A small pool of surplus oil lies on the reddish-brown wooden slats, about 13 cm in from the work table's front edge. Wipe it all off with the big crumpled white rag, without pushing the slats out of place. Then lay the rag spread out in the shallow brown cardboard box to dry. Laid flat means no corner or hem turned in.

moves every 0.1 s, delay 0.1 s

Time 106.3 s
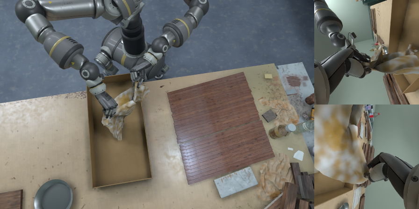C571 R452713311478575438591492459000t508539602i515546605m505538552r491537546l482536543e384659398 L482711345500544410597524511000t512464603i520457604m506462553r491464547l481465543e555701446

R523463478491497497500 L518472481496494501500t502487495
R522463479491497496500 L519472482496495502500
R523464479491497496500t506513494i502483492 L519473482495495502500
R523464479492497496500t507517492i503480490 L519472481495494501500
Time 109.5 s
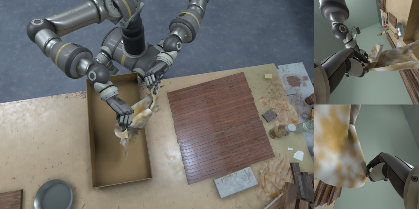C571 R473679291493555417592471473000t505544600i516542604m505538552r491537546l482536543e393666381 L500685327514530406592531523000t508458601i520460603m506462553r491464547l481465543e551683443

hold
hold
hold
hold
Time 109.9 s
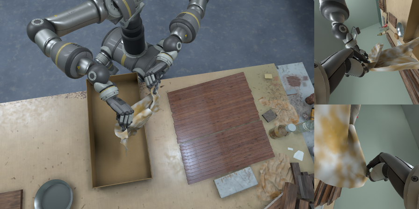C571 R473679291493555417592471473000t505544600i516542604m505538552r491537546l482536543e393666381 L500685327514530406592531523000t508458601i520460603m506462553r491464547l481465543e551683443

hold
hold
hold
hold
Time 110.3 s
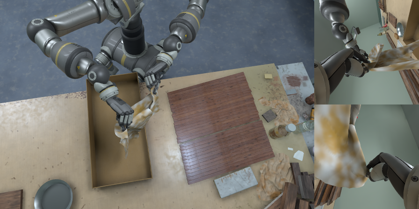C571 R473679291493555417592471473000t505544600i516542604m505538552r491537546l482536543e393666381 L500685327514530406592531523000t508458601i520460603m506462553r491464547l481465543e551683443

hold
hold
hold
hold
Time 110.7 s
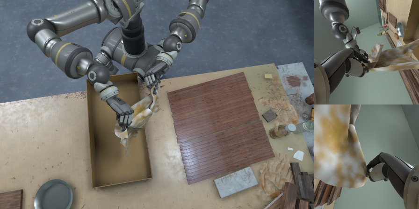C571 R473679291493555417592471473000t505544600i516542604m505538552r491537546l482536543e393666381 L500685327514530406592531523000t508458601i520460603m506462553r491464547l481465543e551683443

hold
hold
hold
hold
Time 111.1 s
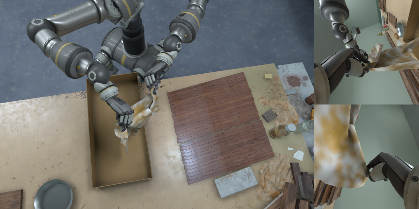C571 R473679291493555417592471473000t505544600i516542604m505538552r491537546l482536543e393666381 L500685327514530406592531523000t508458601i520460603m506462553r491464547l481465543e551683443

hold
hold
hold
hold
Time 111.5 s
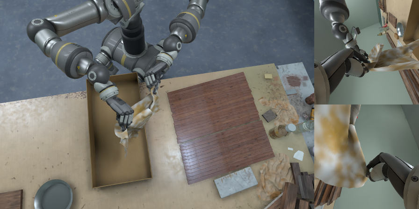C571 R473679291493555417592471473000t505544600i516542604m505538552r491537546l482536543e393666381 L500685327514530406592531523000t508458601i520460603m506462553r491464547l481465543e551683443

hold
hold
R501509500501500500500 L501507500501500500500
R501519500503499501500 L502516500
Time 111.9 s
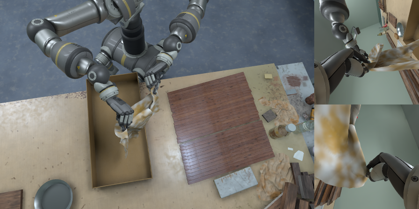C571 R473680291493556417592471472000t505544600i516542604m505538552r491537546l482536543e393666381 L500686327514531406592531524000t508458601i520460603m506462553r491464547l481465543e551683443

R502529500504499502500 L504526499502500499500
R503536501504500502500 L505532499
R503539501505500502500 L505534499502500499500
R502540501505499502500 L504535499502500499500
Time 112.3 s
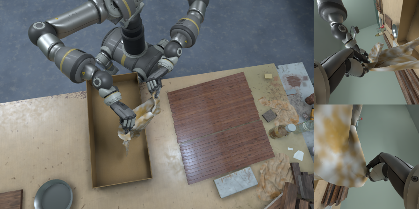C571 R474696291492561421593475471000t505544600i516542604m505538552r491537546l482536543e394669379 L502699327514533407592529524000t508458601i520460603m506462553r491464547l481465543e552691443

R500538502505499502500 L502533500502500498500
R497536505506500502500 L500531502502500498500
R489531510506501503500 L494526506503501499500
R482526515506501503500 L489521509503503499500
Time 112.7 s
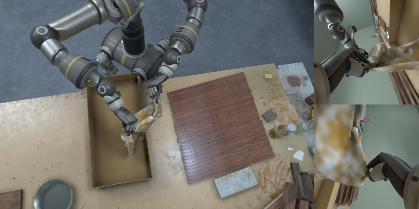C571 R472712294490567427593481470000t505544600i516542604m505538552r491537546l482536543e394671379 L502713328514536408593526525000t508458601i520460603m506462553r491464547l481465543e551699443

R476521519506501503500 L485517512502504499500
R474520521506501503500 L483517514503504499500
R474521522506502503500t509508498 L482518514503504499500
R475522521506502503500 L482520515503504499500
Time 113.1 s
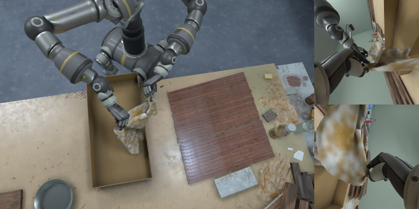C571 R461721303485573433593488466000t505544600i516542604m505538552r491537546l482536543e389665386 L494721334509539409595524520000t508458601i520460603m506462553r491464547l481465543e552703445

R476522521506502503500 L481522516503505499500
R476523521506502503500i501489495 L480523517503505499500
R476523521506502502500 L480523518503505500500
R476523521507502502500 L480524518503505500500
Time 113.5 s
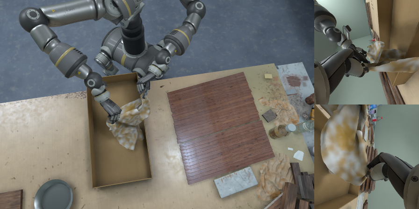C571 R450732313481578440593495463000t504543600i515542604m505538552r491537546l482536543e385663393 L486731341503543410597522514000t508458601i520460603m506462553r491464547l481465543e552710446

R477522523507502503500t510509497 L480522519503505499500
R478521524507502503500 L481519521503506499500
R479519526507502502500 L481515524503506499500
R479518528507502502500 L481513526503506499500
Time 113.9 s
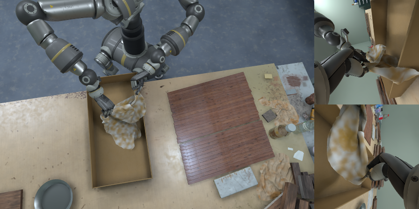C571 R440741324476583450592502460000t504543600i515542604m505538552r491537546l482536543e383660399 L477740351496547412598520507000t508458601i520460603m506462553r491464547l481465543e553715448

R479517529507502503500 L481512527503506500500e501518509
R480517529507502503500 L481512527503505500500e499524511
R480517529508503502500 L481512527502505500500e497526512
R480517529508503502500 L481512526502505499500e496524511
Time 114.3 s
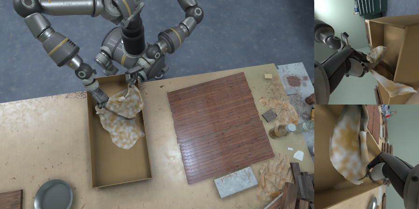C571 R431749338472587460590510457000t504543601i515541604m505538552r491537546l482536543e381657406 L468746363489550414598520499000t508458601i520460603m506462553r491464547l481465543e553725453

R480518528507502502500 L482511525502505499500e494524511
R481518527507501502500 L484510522502504500500e494522510
R485520524508501502500 L487508513502503500500e493514505
R489522518507502502500 L490505503501502499500e492507500
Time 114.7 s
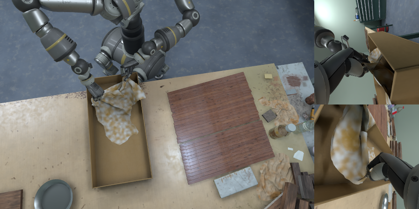C571 R423757350468590471589517457000t504543601i515541604m505538552r491537546l482536543e380655409 L461750372484553417598519494000t508458601i520460603m506462553r491464547l481465543e550734457

R495524509506502501500 L492503497e491504497
R500525501506501501500 L493502494e491503496
R506526492506501501500 L495502492501500499500e492501495
R509525486504501501500 L495502492e492499494
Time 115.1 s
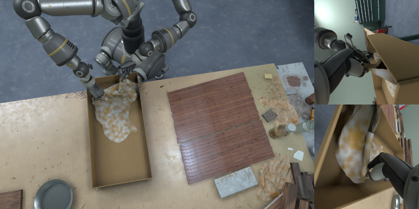C571 R423769351466592480587523457000t504543601i515541604m505538552r491537546l482536543e381661401 L458751370484554417598518493000t508458601i520460603m506462553r491464547l481465543e546735455

R508520487503501500500 L496501493e494499495
R506514491503502500500 L497500496e496499497
L499500498500499500500e498499498
R501502499
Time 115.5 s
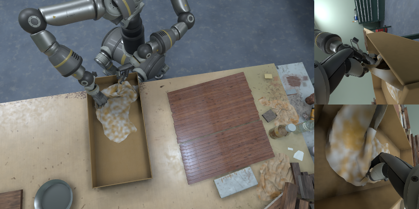C571 R426775347466593484586525456000t504543601i515541604m505538552r491537546l482536543e383666393 L457752368485554417598517494000t508458601i520460603m506462553r491464547l481465543e544735454

hold
hold
hold
Rt510509497r500500501 Li497508496
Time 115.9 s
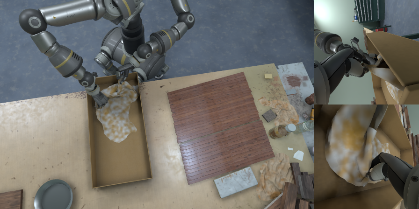C571 R426775347466593484586525456000t504543601i515541604m505538552r491537546l482536543e383667393 L457752368485554417598517494000t508458601i520460603m506462553r491464547l481465543e544735454

Rt509498501i500500499m500499502r500499502l501499502 Lt505503501i496500500m500501502r500500501l501500501
Rt505476505i498520503m500499503r500499503 L500501500t505522504i495484503m500500505r500502505l501502504
Rt504463504i498535502m500499508r500498507l501498506 Lt503532504i496469502m500501507r500501505
Rt508458503i497537502m500499505r500499504 Lt507537503i496466501r500502507
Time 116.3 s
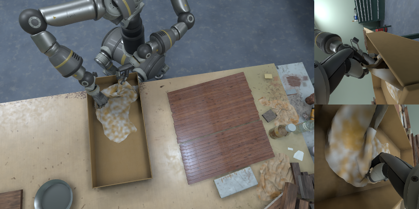C571 R426775347466593484586524456007t507525605i514554605m505537556r491535550l482534545e383667394 L457752368485554417598517494008t510475604i515446606m506463557r492465551l482466546e544735454

R500500500t506475499i499528499 Lt503522500i498479499m499500505
Rt504489499i499523498m500500504r500500502 Lt502510499i499492499l500500501
Rt502498500i500521497l500500501 Li500499500m500500502l500500501
Ri500520497 Ll500500501
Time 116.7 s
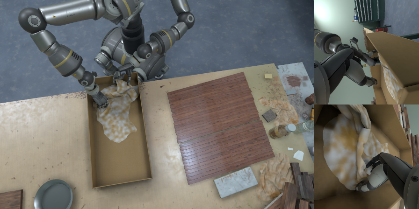C571 R425774347466593484586524456041t513501604i512573605m505536562r492535554l482533549e383666394 L457752368485554417598517494039t513496604i513425605m505463562r492466555l482467548e544735454

Ri501518497r500500501 Ll500500501
Ri502514497 Ll500500501
R501502499r500499501 Ll500500501
R501501499i503510498
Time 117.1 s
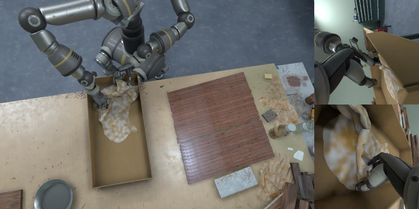C571 R425774347466593484586524456047t513501605i511585603m505537563r492534555l482533550e383666394 L457752368485554417598517494039t513496604i513426605m505463562r492466555l482467549e544735454

R501498500i503504500 Ll501500501
R501494500500500500500i503501501 L500497501
R501487498496500499500i500492502 L503491505500499500500
R503480496492501497500i499489502 L508484509500497501500
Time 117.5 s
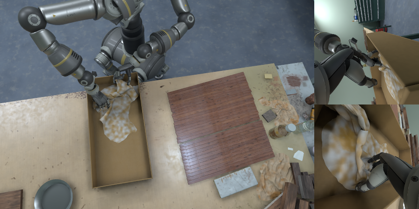C571 R426771347467592482587522455047t513502605i514587604m505537563r492534555l482533550e383664396 L457750369486554417598517495039t513496604i513426605m505463562r492466555l482467549e545735454

R507476488488504496500 L512476515500495502500
R512476478485506497500i499495501e482525521 L516471518501494502500
R518486466486508500500 L524473518501492502500e521496512
R523497457487510503500 L531476518502490502500e531484512
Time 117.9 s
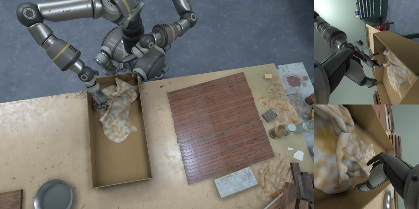C571 R431762337467588466583509445043t513501605i513578605m505537563r492534555l482533550e377674402 L465739376492555417598520504039t513496604i513426605m505463562r492466555l482467550e551736460

R527502453488511505500 L539482517502489502500e535481515
R526502453488512504500 L543486516502488502500e531489522
R525505455488511504500 L546488516502487502500
R524510458489510504500 L546488516502487502500
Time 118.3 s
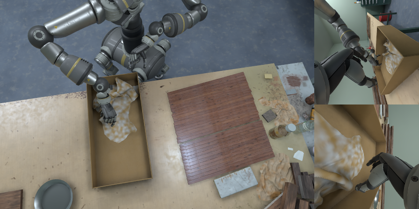C571 R441763315455579458571503430043t513501605i513577606m505537563r492534555l482533550e385687385 L484732384506557418595523523039t513496604i513426605m505463562r492466555l482467550e564732469

R518520468492508503500 L546489516503487502500
R510528480496505502500 L546488516503488502500
R504526490498502502500 L545488516502488501500
R503519495499501501500 L544488515502488501500
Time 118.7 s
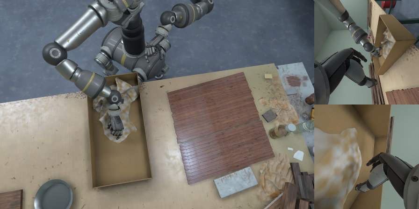C571 R446773305448573456565500424043t513501605i513577606m505537563r492534555l482533550e398692372 L505726391519561423588524541039t513496604i513426605m505463562r492466555l482467550e573731481

R502513498 L535491512502490501500
R500508499 L524494508501493501500
R499504500 L511497504500496500500
hold
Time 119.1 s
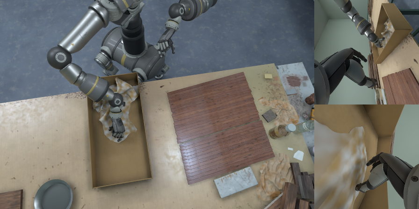C571 R447777304448573456564500424043t512501605i513577606m505537563r492534555l482533550e401693369 L517723395527562426582524551039t513496604i513426605m505463562r492466555l482467550e578729488

Rt500505500i500495500m500500499r500500499 L500501499
Rt501510500i501490500m500500497r500500498l500500498
Rt501512500i501488500r500500497
R498501503t501506500i501494500m500500497l501500498
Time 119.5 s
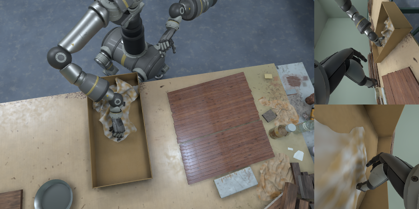C571 R447777304448573456564500424032t512509605i513570606m505537560r492534554l482533548e401693370 L517724395528562426582524551039t513496604i513426605m505463562r492466555l482467550e577729488

R497501505t501499500i500501500m500500497r500500498l501500498
R497503504t501499500i500501500m500500498r500501499l500500499
R498504502m500500501r500501500l500500501
Rr500500502 L500500500
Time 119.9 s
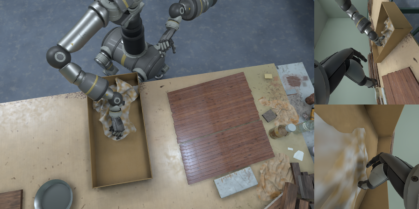C571 R446777306448573456565499424030t511511604i512571605m505537558r492534552l482533547e400693370 L517724395528562426582524551039t513496604i513426605m505463562r492466555l482467550e577729488

Ri501498500m500500503l500500502
hold
hold
Rt502508499i501489499
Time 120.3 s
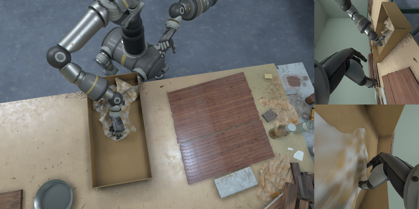C571 R446777306448573456565499424030t511511604i512571605m505537561r492534554l482533549e400693370 L517724395528562426582524551039t513496604i513426605m505463562r492466555l482467550e577729488

R499504501t503521496i503476496m500500498r500501499l500500499
Rt505535489i505464489m500500497r500500498l501500498
Rt506536486i507464485
Rt504525489i505473487m500500497r500500498l501501498
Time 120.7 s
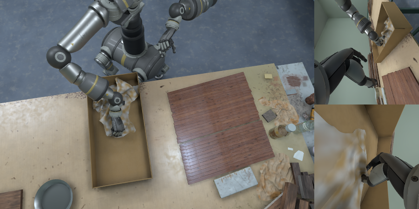C571 R446777306448573455565499424000t513535599i514547601m505537558r492534552l482533547e400693370 L517724395528562426582524551039t513496604i513426605m505463562r492466555l482467550e577729488

Rt503520491r500500498l500500498
R498503500t503520490i504477489m500500497r500500498l500500498
Rt503522488i505476487r500500498l500500498
Rt503523488i505475486m500500498r500500498
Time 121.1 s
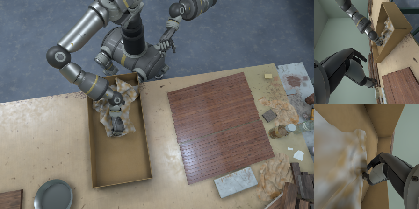C571 R446777306448573455565499424000t513535601i514547602m505537555r492534550l482534545e400693370 L517724395528562426582524551039t513496604i513426605m505463562r492466555l482467550e577729488

Rt504524487i506473485m500501498r500501498l500501498
Rt504525487
Rt504525486i506472484
Rt504527485i506472483r499501499l500501499
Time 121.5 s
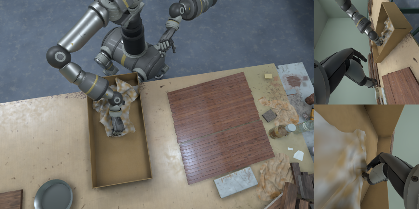C571 R446777306448573455565499424000t513535601i514547603m505538553r492535548l482534543e400693370 L517724395528562426582524551039t513496604i513426605m505463562r492466555l482467550e577729488

Ri506471482
hold
Rr500501499
Rt504528484
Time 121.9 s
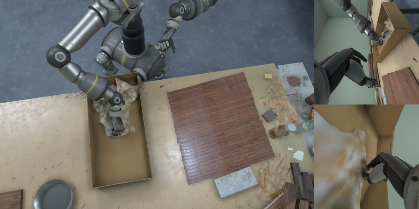C571 R446777306448573455565499424000t513535602i514547604m505538553r491536547l482535543e400693370 L517724395528562426582524551039t513496604i513426605m505463562r492466555l482467550e577729488

hold
R499503497
R501501493
R504498486i506470481
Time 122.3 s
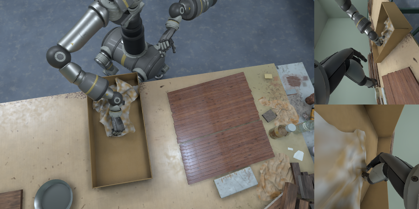C571 R446777305448573456564500424000t513535602i514547604m505538553r491536547l482535542e400693370 L517724395528562426582524551039t513496604i513426605m505463562r492466555l482467550e577729488

R508496479t504528483
R510495474t504526485i506472483m500500499
R510496471t502519491i504478489
R509498469t501511496i502486495
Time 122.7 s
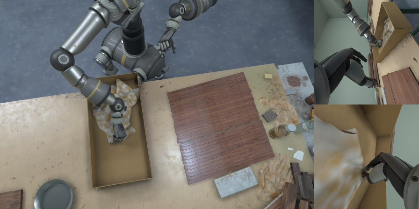C571 R450775294448573456564500424000t513535602i514547604m505538552r491536547l482535542e406694366 L517723395528562426582524551039t513496604i513426605m505463562r492466555l482467550e578729488

R508499468
R506499468t502513495i503485494
R504500468
R501500467t501514495
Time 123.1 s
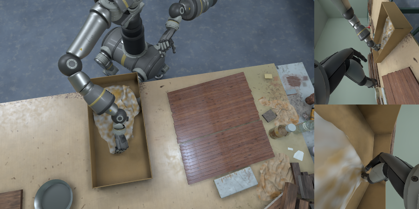C571 R453775280448573456564500424000t514534603i518545605m505538552r491536547l482535542e414696361 L517723395528562426582524551039t513496604i513426605m505463562r492466555l482467550e578729488

R498500467
R495500469
R491502473e519503493
R487503477
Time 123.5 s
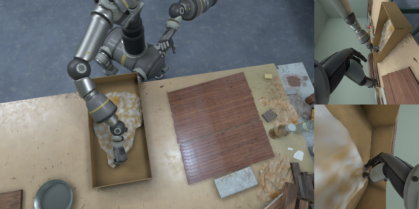C571 R450775266448573456564500424000t511537602i520544604m505538552r491536547l482535542e423698358 L517724395528562426582524551039t513496604i513426605m505463562r492466555l482467550e578729488

R485503479
R485504483
R488503487t504513494i497486493
R492503492t505516492i498483491
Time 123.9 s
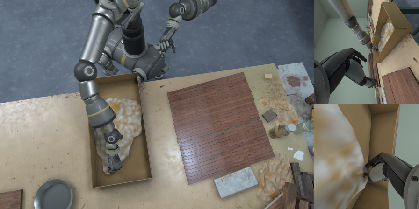C571 R444776258448573456565500424000t510537602i519543604m505538552r491536547l482535542e428701356 L517723395528562426582524551039t513496604i513426605m505463562r492466555l482467550e578729488

R496503496t506520490i499480489
Rt507523488i502476486
Ri504476485
Rt509521490i504479488
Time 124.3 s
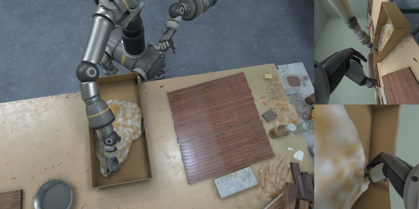C571 R443776257448573456565500424000t506539601i515541603m505538552r491536547l482535542e429702356 L517724395528562426582524551039t513496604i513426605m505463562r492466555l482467550e578729488

Rt509512495i502488494
Rt510508498i501496499
hold
hold
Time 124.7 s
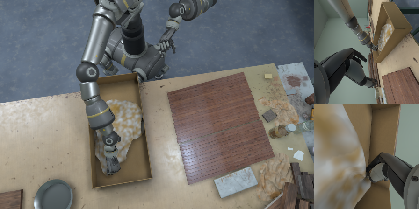C571 R443776257448573456565500424000t504542600i516533601m505538552r491536547l482535542e429701356 L517724395528562426582524551039t513496604i513426605m505463562r492466555l482467550e578729488

Ri501496498
hold
R500499501t510509497
R500493503499500499500
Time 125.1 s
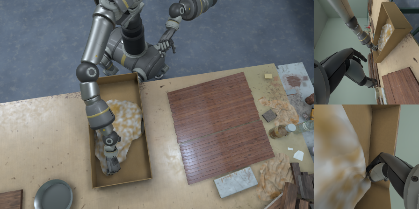C571 R443776258448573456565500424000t504542600i516533601m505538552r491536547l482535542e429701356 L517724395528562426582524551039t513496604i513426605m505463562r492466555l482467550e578729488

R499485506497500498500
R499477510494500496500
R499471513493500495500
R500469514493500495500
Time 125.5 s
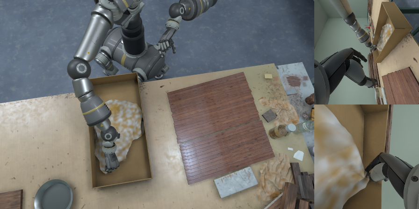C571 R443767262452572450564491424000t504542600i516533601m505538552r491536547l482535542e417697360 L517724395528562426582524551039t513496604i513426605m505463562r492466555l482467550e578729488

R502469514493500496500
R504470515494500496500
R504472515494500496500
R503478512495501497500
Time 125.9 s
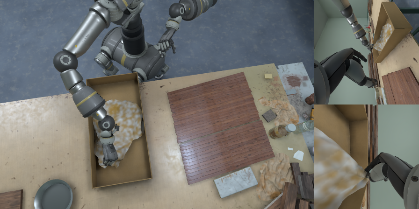C571 R445753268456570443563479425000t504542600i516533601m505538552r491536547l482535542e405693366 L517724395528562426582524551039t513496604i513426605m505463562r492466555l482467550e578729488

R502485508497501498500
R502493503
hold
R500500500
